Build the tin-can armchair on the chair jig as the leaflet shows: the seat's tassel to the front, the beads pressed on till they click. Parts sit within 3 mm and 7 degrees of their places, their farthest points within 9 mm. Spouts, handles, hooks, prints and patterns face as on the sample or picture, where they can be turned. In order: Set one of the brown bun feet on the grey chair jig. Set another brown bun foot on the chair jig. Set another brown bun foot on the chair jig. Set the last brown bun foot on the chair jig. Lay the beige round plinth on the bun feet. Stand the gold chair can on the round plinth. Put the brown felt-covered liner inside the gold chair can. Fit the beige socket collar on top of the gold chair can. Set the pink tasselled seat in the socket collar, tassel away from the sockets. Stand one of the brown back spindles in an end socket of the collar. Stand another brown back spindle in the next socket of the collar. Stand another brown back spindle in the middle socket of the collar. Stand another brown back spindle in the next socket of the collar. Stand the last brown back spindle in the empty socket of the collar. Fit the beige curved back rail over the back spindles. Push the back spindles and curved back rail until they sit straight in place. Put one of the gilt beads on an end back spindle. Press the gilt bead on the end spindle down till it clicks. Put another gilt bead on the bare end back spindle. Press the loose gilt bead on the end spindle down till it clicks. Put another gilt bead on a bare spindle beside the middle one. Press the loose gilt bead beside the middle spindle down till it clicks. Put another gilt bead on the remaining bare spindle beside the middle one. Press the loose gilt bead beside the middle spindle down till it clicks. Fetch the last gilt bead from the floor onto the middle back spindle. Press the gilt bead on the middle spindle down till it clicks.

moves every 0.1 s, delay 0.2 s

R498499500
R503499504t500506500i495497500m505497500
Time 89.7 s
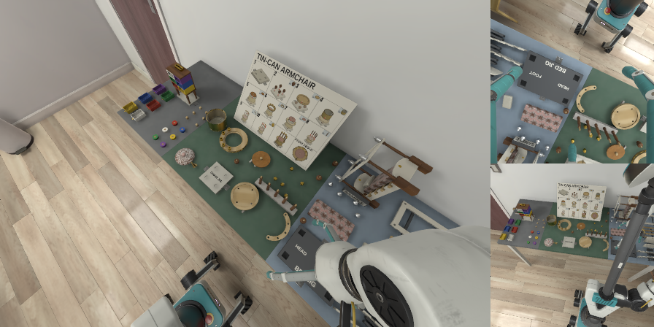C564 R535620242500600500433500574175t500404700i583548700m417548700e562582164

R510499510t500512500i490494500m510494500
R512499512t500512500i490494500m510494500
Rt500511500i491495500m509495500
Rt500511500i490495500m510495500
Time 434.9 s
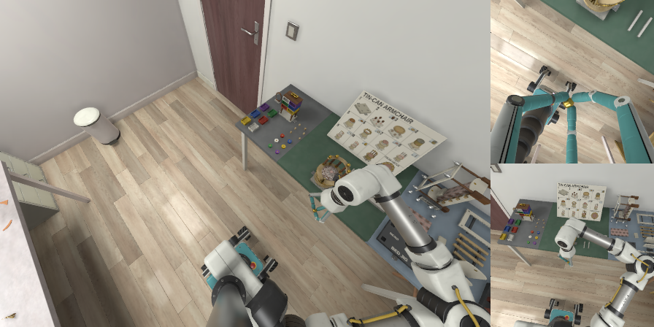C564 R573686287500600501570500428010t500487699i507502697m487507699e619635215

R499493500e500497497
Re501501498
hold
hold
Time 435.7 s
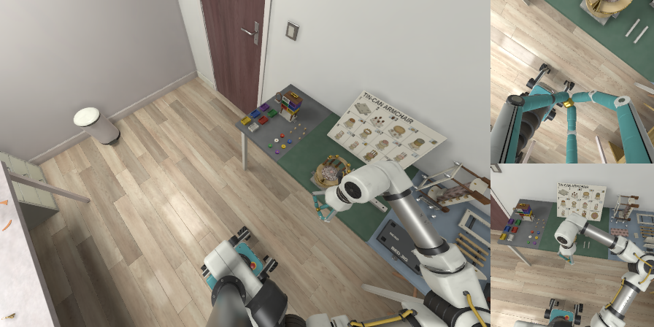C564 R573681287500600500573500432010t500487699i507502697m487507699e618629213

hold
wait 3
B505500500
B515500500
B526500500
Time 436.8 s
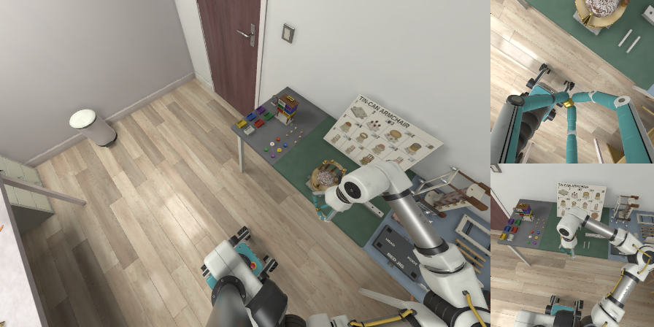C564 R573681287500600501573500432010t500487699i507502697m487507699e617630212

B562500499
B566500500
B567499500
B566499499
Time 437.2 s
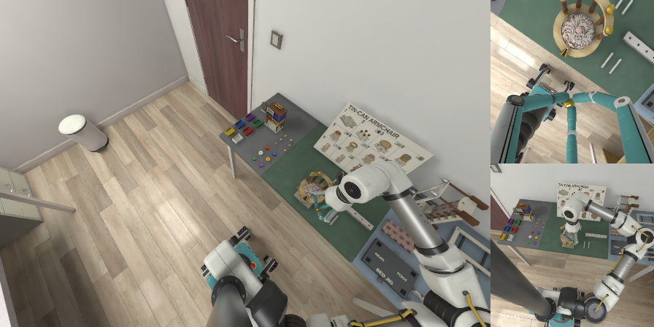C564 R573681287500600500573501432010t500488699i506503697m486507699e616630211

B564499499
B561500499
B555500500
B548500500
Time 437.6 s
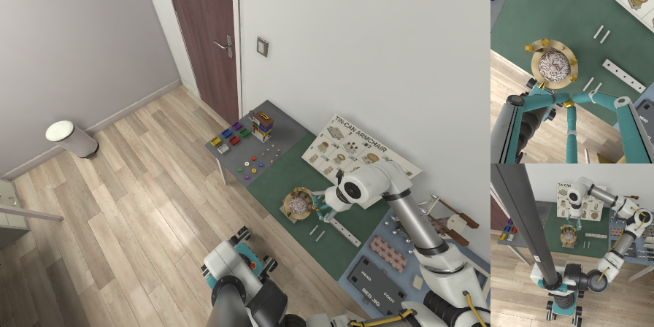C564 R573681287500600500573501432010t500488699i506503697m486507699e615630211

B540500500
B531500499
B521500500
B510499500
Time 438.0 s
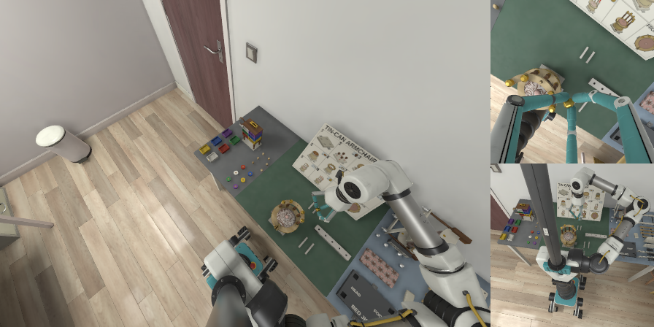C564 R572681286500600500573500432010t500488699i506503697m486507699e616629212

hold
hold
hold
hold
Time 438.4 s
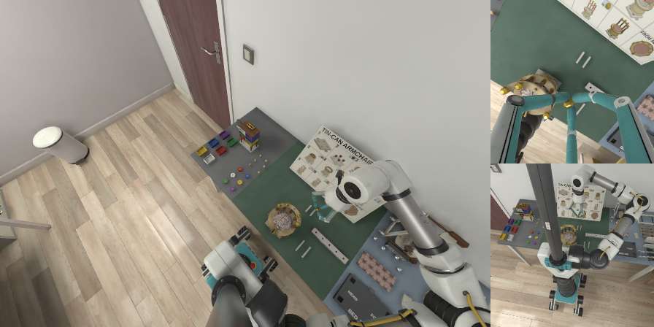C564 R573681286500600500573501432010t500488699i506503697m486507699e618630213

Rt500506498i499498499m509492496
hold
hold
R499500500
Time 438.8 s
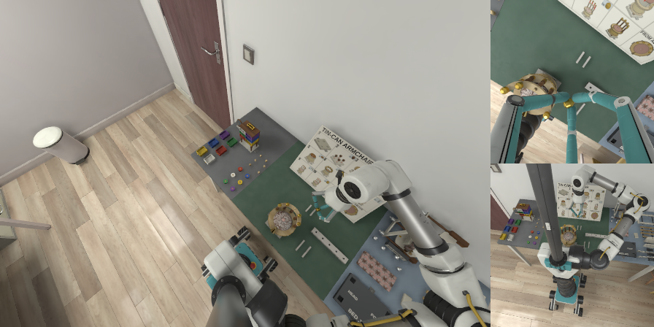C564 R573681287500600500573500432010t500488699i506503697m487507699e618630213

R504503499504496498500
R510508497508492496500
R516512494513488493500
R521515493515485491500
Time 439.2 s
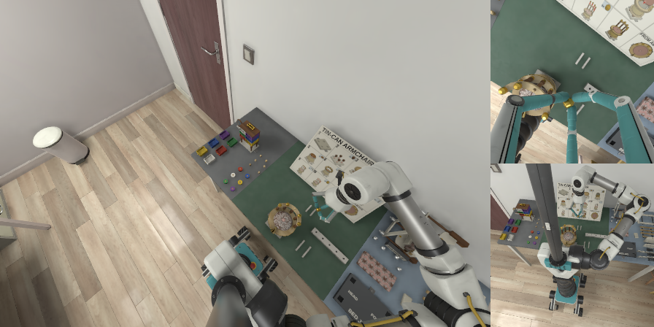C564 R574682286501600503575501433010t500488699i507502697m487507699e618630212

R523517493516484490500
R523518493516483489500
R523519493516484487500
R523519493516484486500
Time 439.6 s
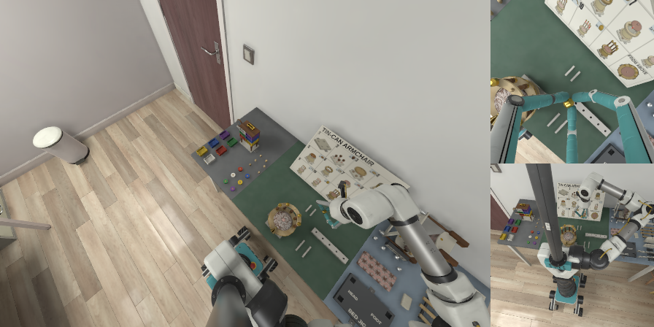C564 R582687286509597521585503448010t500488699i507502697m487507699e622635200

R523519493516484486500
R524519494515485485500
R524519494515486484500
R523520494514486483500
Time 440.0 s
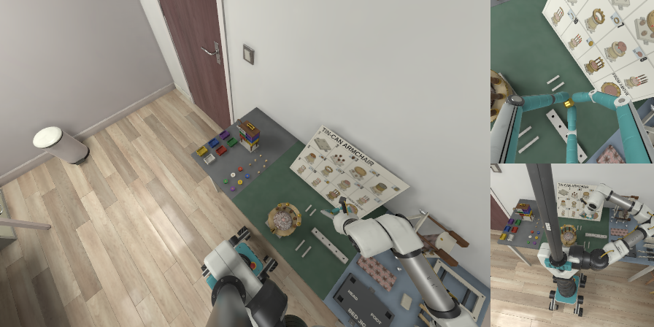C564 R593695285519587545595496468010t500488699i507502697m487507699e622645177

R522521494514486482500
R521523495514487482500t500507498i498500500m507491497
R520524496513488481500
R519526497513489481500
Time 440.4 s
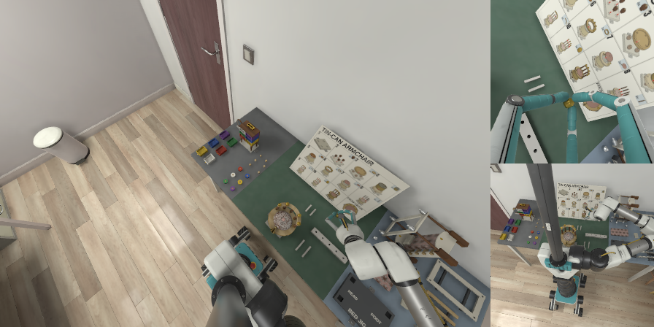C564 R601701284527575561596482481010t500488699i507502697m487507699e619652163

R517528499512491482500
R517532500510493485500
R515536502508495489500
R514539503506498493500
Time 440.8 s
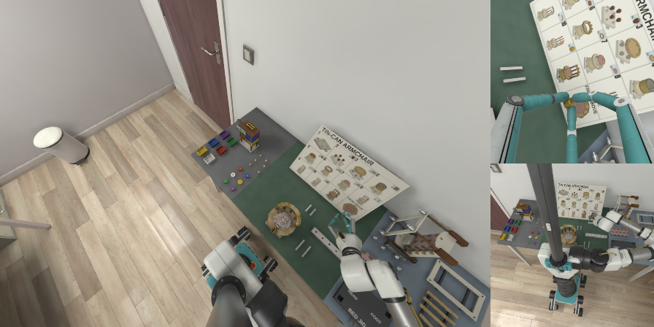C564 R609709285533558575592463488010t500488699i506503698m487507699e612658148

R511541505505499496500e500511501
R507539506504500498500
R504531506504500499500
R501522505
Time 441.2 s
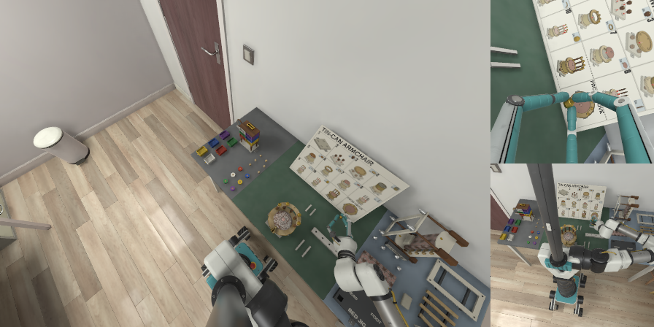C564 R614723286535549580589456488010t500488699i506503698m487507699e610663145

R500515504502500499500e497518499
R500512504i498498499e493526495
R500513503501500499500e489533491
R500513503502500499500e486535490
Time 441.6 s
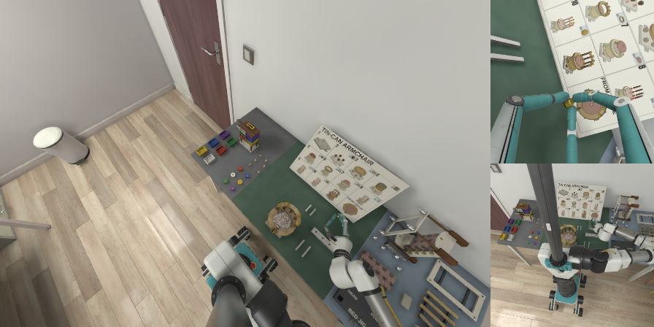C564 R615731288535546582589456487010t500488699i506503697m487507699e611667147

R499514503e483539490
R501514502502501499500e482537490
R501510500501501499500e486525492
hold
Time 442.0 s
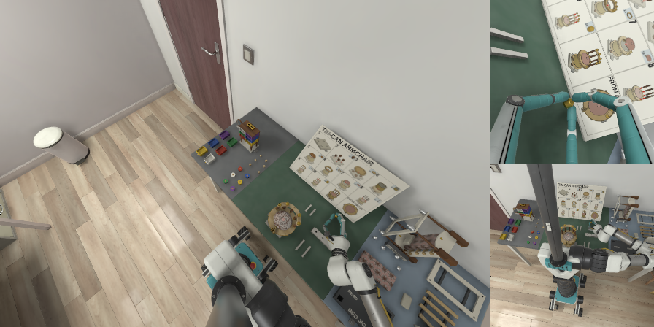C564 R615736290535545582589455487010t500488699i506503697m487507699e607680145

hold
hold
hold
hold
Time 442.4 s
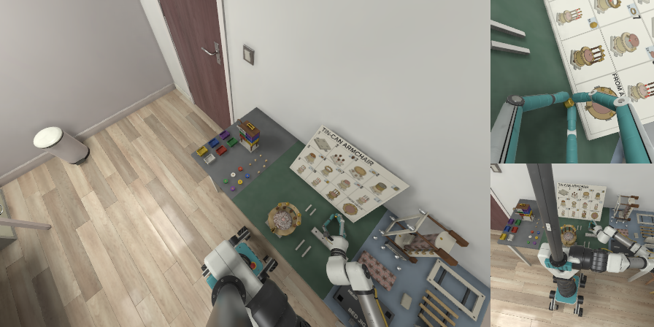C564 R616738289536544582588455486010t500488699i506503697m487507699e604687143

R498501500
R499504500e497504497
R499506500e495507497
R499505500e495507497
R498504500e496505497
R498503500e497504498
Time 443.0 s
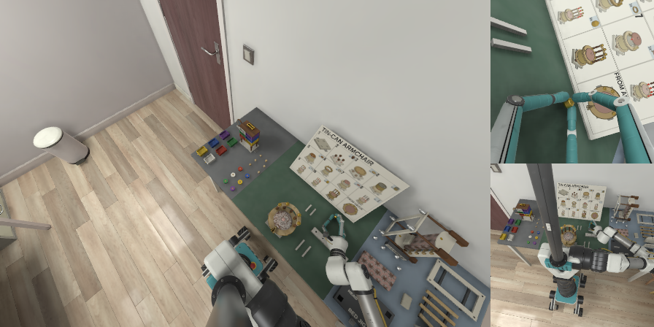C564 R616739289536544582588455486010t500488699i506503697m487507699e603688143

R499502500e497503498
R499502500
hold
R499499500
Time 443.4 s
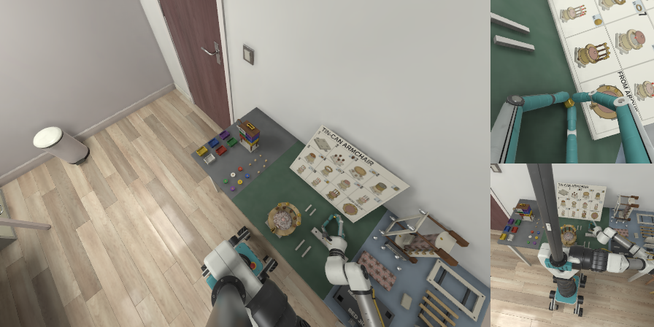C564 R616741289536544582588455486010t500488699i506503697m487507699e601690143

hold
hold
hold
hold
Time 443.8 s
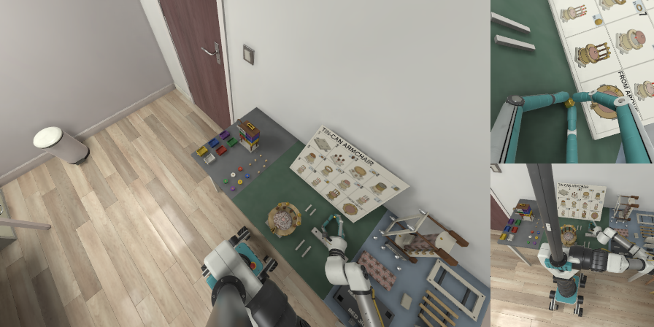C564 R616741289536544582588455486010t500488699i507503697m487507699e601691143

hold
Rt500505498i498499499m506493497
R499498501t500502500i499500500m502497499
Rt500499500i501500500m499500500
Rt500499500i501501500m499501500e498501498
Rt500498500i502501500m498501500
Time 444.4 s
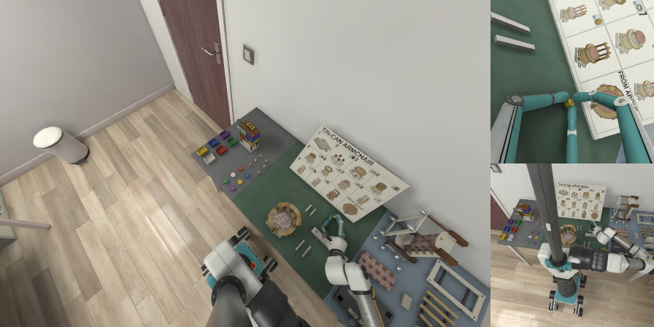C564 R616741289536544582588455485010t500487699i507503697m487507699e601691143

Rt500498500i503502500m498501500
Rt500497500i503502500m497501500
Ri505503501m499501500
Ri504503501
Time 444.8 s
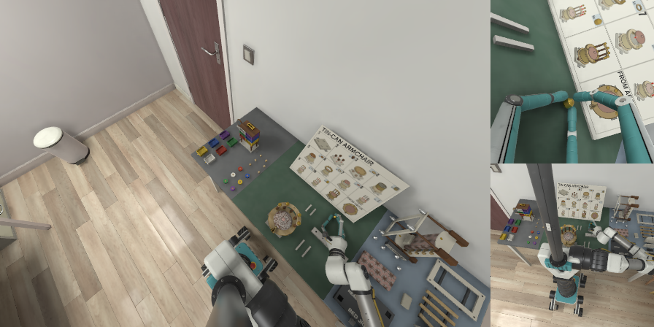C564 R616741289536544582588455485015t500485699i509504697m485508699e601692143

Rt500499500
hold
R499498500
R499497500e498501497
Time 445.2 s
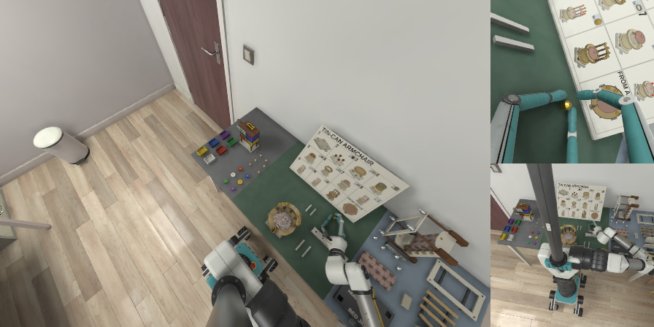C564 R616741289536544582588455485021t500482699i514507698m484509699e601692143

R499496500i501500500
Ri502501500
Rt500499500i502502501
R498498500i502502501
hold
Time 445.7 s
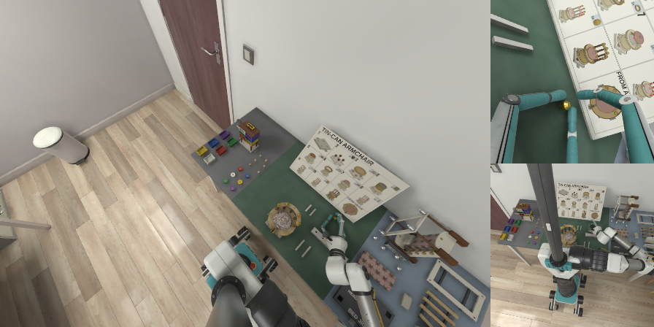C564 R616740289536544582588455485022t500482699i514507698m484509699e600692142

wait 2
R497497496t500498500i502501500m498501500
R495495492e496493490
R493492488e493492486
R493490486e491492484
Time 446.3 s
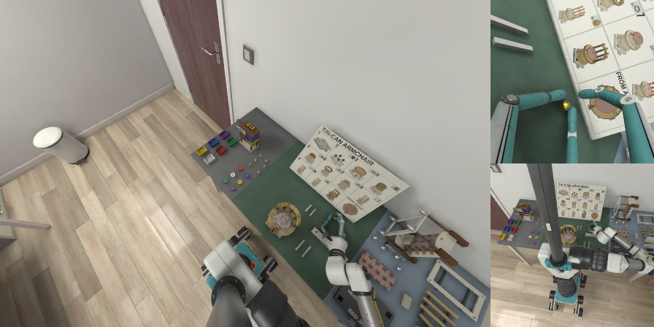C564 R616740289536544582588455485025t500481699i516509699m484509699e600692142

R492490485e491490482
R492490485e492488483
R493491486e493487484
R494492489e495487487
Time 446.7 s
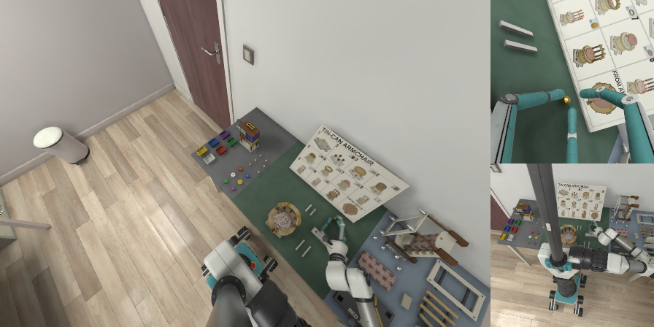C564 R614737284536544582588455486028t500479699i518510699m482510699e598690137

R496495493e497490491
R497497497e498494495
hold
hold
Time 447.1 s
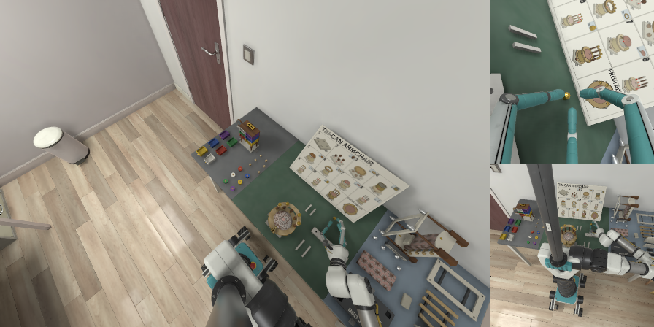C564 R612735280536544582588455486028t500479699i518510699m482510699e596686133

hold
R499491501497501503500t500501500i499500500m501500500
R500482501494502506500t500503500i495498499m504498499
R501469503489503509500t500501500i499500500m501500500
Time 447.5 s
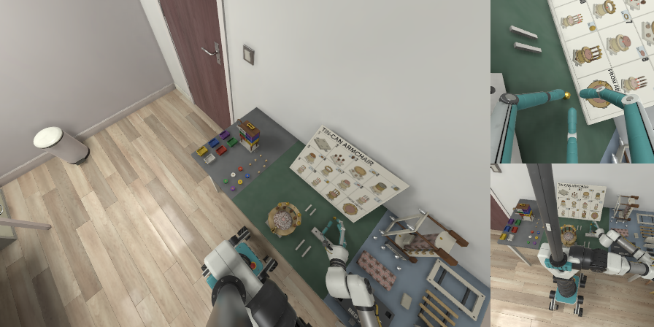C564 R612735280536544582588455486028t500479699i518510699m482510699e596686133

R501463505486504512500t500503499i496497499m504497499
R500465506484505515500t500499501i502501501m499501501
R499474507484506517500t500499501
R498481507483508518500
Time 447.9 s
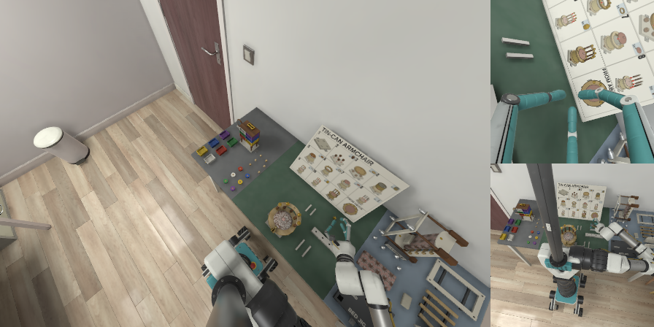C564 R613726281534558574592464487022t500482699i515509699m485509699e600685138

R499486508483509518500
R500488509483510517500
R501490510482511516500
R501493510482512515500
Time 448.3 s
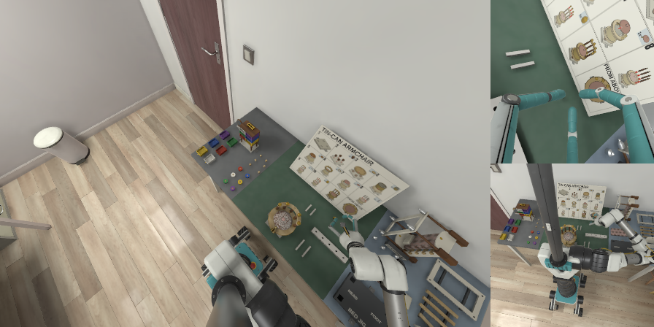C564 R612721282525578557597482483026t500480700i517510700m484510700e608692155

R501495511481513514500
R501499511481513513500e515488553
R502502511481513512500e514479547
R504508510482513511500e512476538
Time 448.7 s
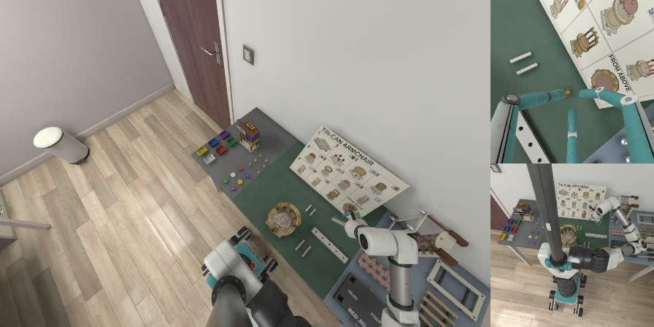C564 R613720284515592536596495471026t500480700i517510700m484510700e615694178

R505514510483513510500e508480533
R505522510485513508500e506482527
R506527510487512507500e504484522
R505525508490510505500e503488516
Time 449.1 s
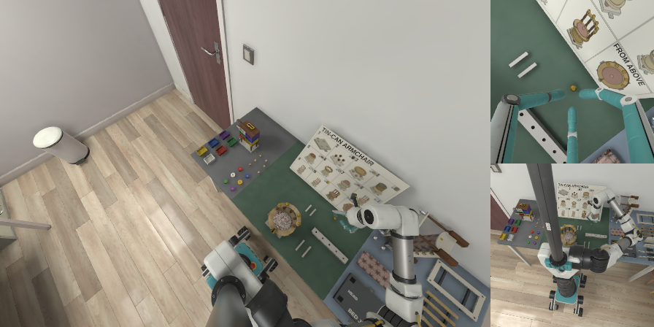C564 R614724285506599513590501457026t500480700i517510700m484510700e619687193

R504519505493507503500e501492511
R501510503496504501500e501496506
hold
R499500500
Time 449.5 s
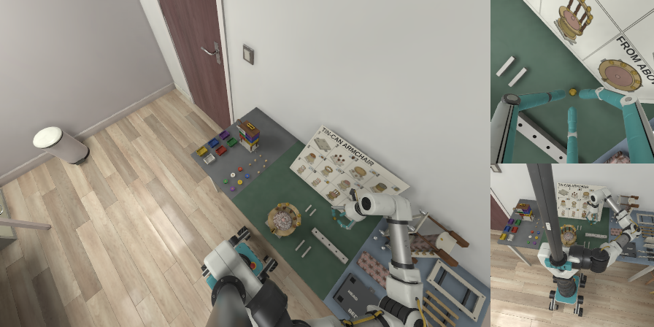C564 R615733287500600501585500447026t500480700i517510700m484510700e620682200

hold
hold
hold
hold
R499504500
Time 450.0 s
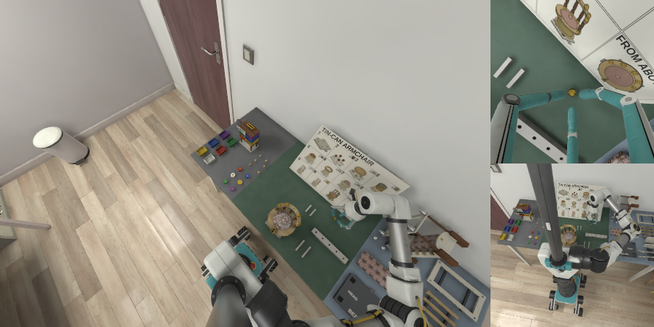C564 R615733287500600500584500446026t500480700i517510700m484510700e620681201

R499510500e500499496
R499516500e501497494
R499517501e501498494
R499516500
R499512500
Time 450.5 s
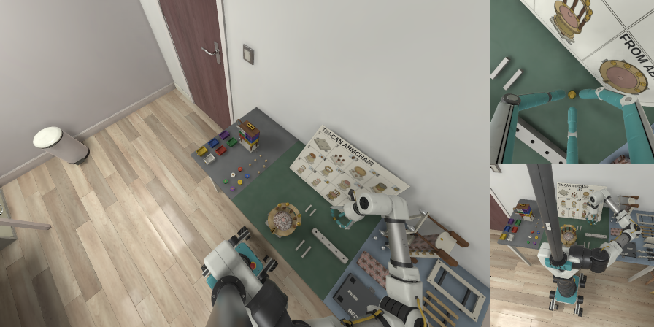C564 R615736287500600500584500446026t500480700i517510700m484510700e620681200

hold
R498502500
hold
Rt500506500i495497500m505497500
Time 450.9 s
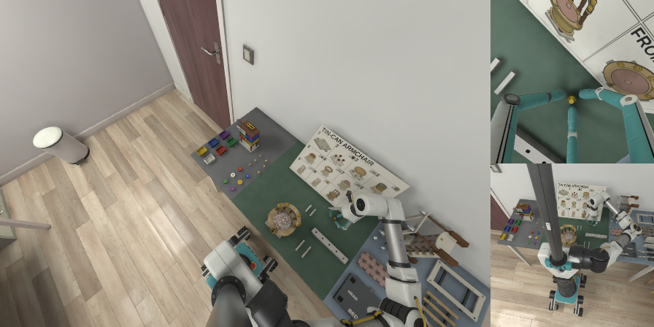C564 R615741287500600500584500446026t500480700i517510700m484510700e620681199

hold
Rt500506500i495497500m505497500
Rt500502500i499499500m501499500
Rt500506498i493496497m507496497
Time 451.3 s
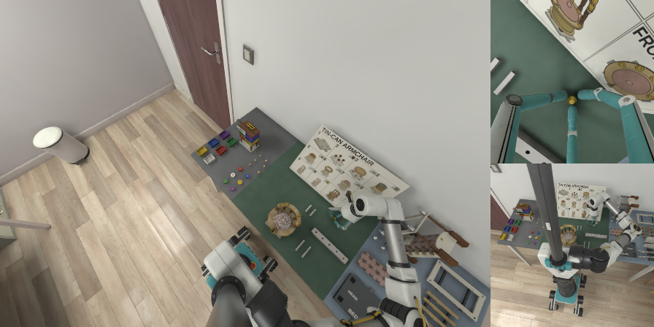C564 R615741287500600500584500446017t500485700i513508700m487508700e620682199

Rt500512495i486492494m514492494
Rt500516494i480489492m519488492
Ri482489492
Rt500513495
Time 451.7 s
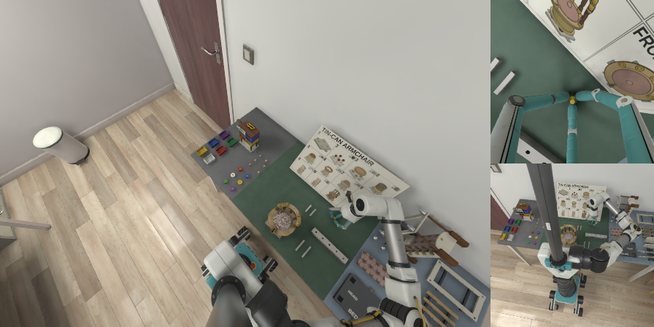C564 R615741287500600500584500446011t500489699i511507699m490506699e620682199

Rm519490492
hold
hold
R499491500
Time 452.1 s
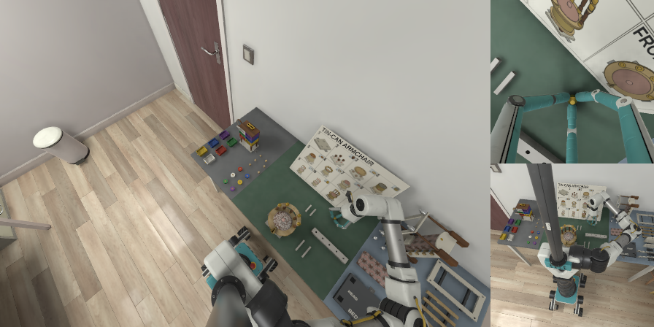C564 R615741287500600500584500446010t500489698i510507699m490506699e620682199

R497483501500501500500
R489471506500504500500
R478463511500508500500e504477515
R466459517500511500500e505466521
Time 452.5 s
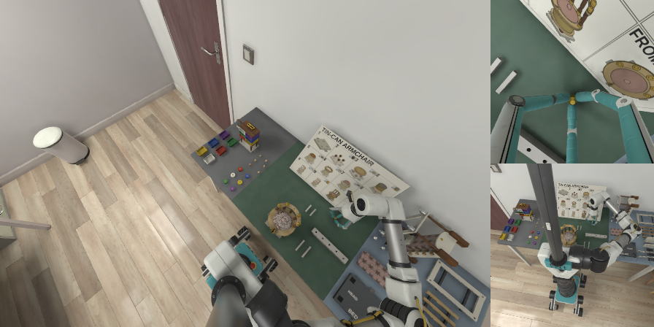C564 R615738287500600500584500446010t500490698i510507699m490506699e620680201

R458459520500513500500e504460525
R452460519500513500500i483488493m520491492e501461528
R451461517500513500500e499460527
R450461512500513501500e497463525
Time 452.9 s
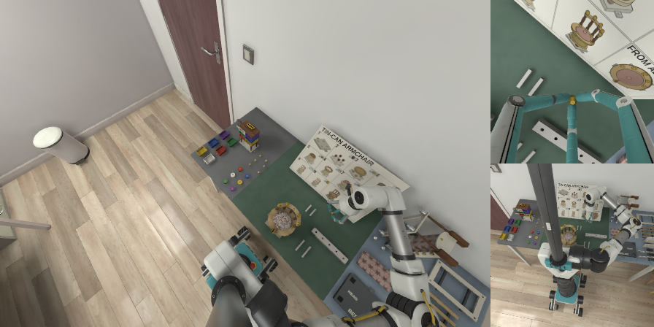C564 R605726292500600500577500437010t500490698i510507699m490506699e621671207

R450461509500514501500e495461524
R449461505500514501500e494466522
R449460501500513500500t500512496i481488491m518489492e493462519
R448461497499513500500e492464518
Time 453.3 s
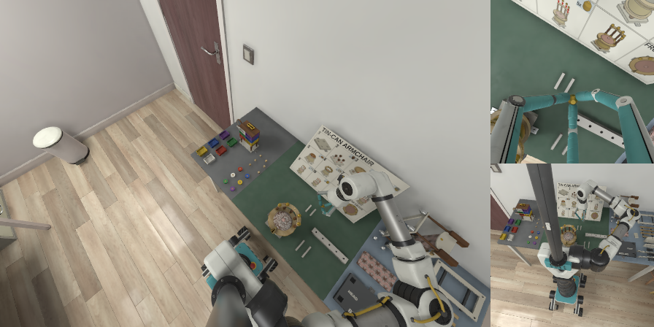C564 R589713297500600500566500425010t500490698i511506699m491507699e621657217

R449461493499513500500e491465516
R449462489500514501500e490468514
R451464486500513501500e489464510
R454472484500512500500e490467507
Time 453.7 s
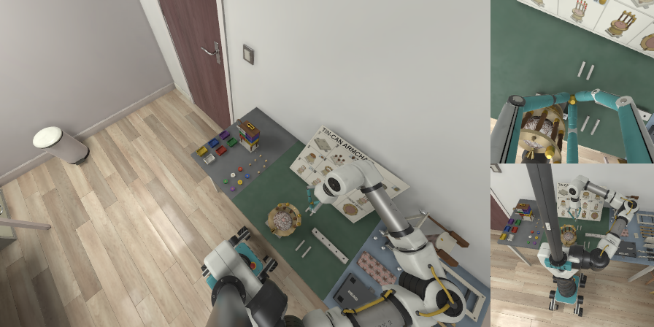C564 R571699297501600500553500415010t500489698i510506699m490506699e618643224

R461483485499511500500e492477506
R473497490e496491504
R487506495
R495508498500501501500
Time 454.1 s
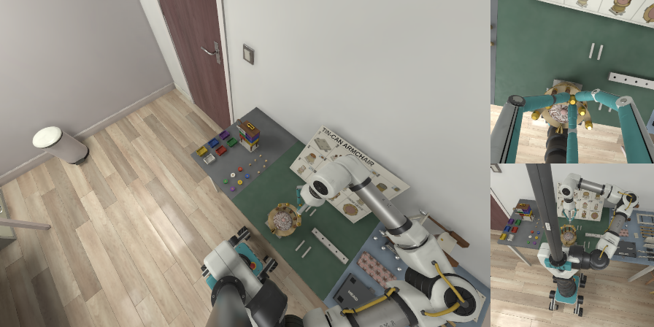C564 R556689292501600500540500408010t500489698i510506699m490506699e614631228

hold
hold
hold
R499501501497500500500
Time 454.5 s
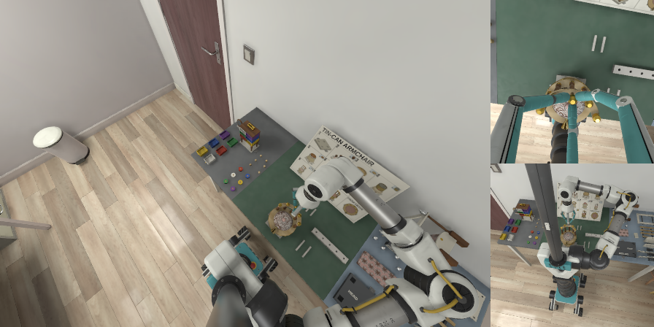C564 R553692291500600500537500407010t500489698i510506699m490506699e614632229

R499502502494500500500
R498504503
R498503502
R498503500
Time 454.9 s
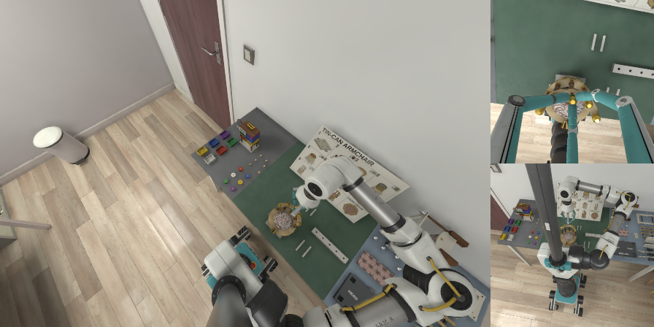C564 R553692291500600497537497407010t500489698i510506699m490506699e614632230

R499502499
R499502500i481489492m519490492
R499502500
R499502500
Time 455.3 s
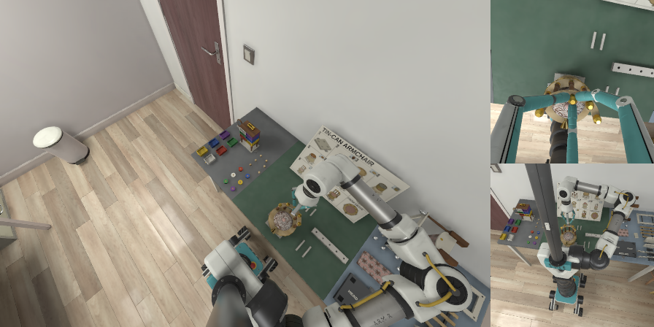C564 R553693291500600494537495407010t500489698i510506699m490506699e613633231

R498502500
R498502500
hold
hold
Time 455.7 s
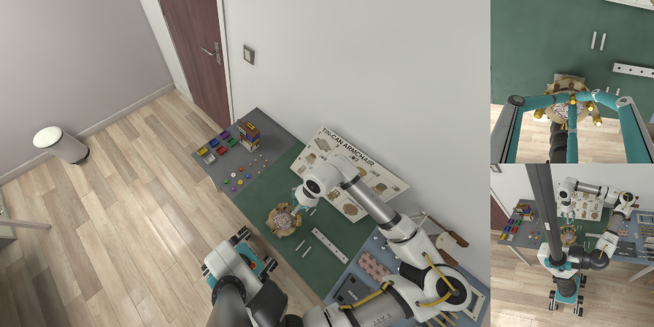C564 R553694291500600494537495407010t500489698i510506699m490506699e614633231

hold
R499500501
R499501501
R499501501
hold
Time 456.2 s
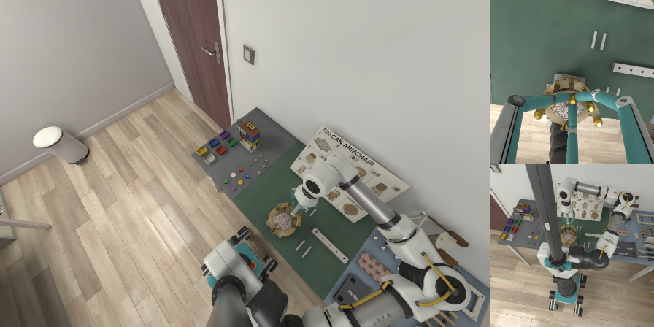C564 R553695291500600495537495407010t500489698i510506699m490506699e614634231

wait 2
Rt500509497i486492494m515492494
Rt500503499i495497498m505497498
Rt500499500i501500500m499500500
Rt500499500i501501500m499501500
